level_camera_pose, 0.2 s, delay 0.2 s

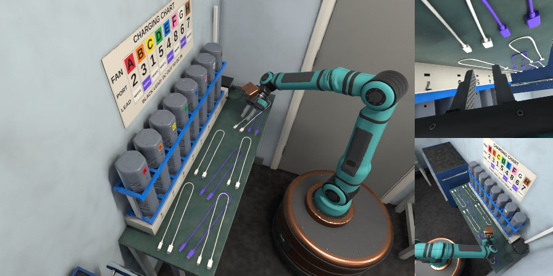R 204 984 1011, -57 60 -57, 71 1 -70, 26. Camera 1833, 0 75 66, 100 0 0
R551746503443560443571501430026

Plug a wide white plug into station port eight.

R551753499449559438577500437026
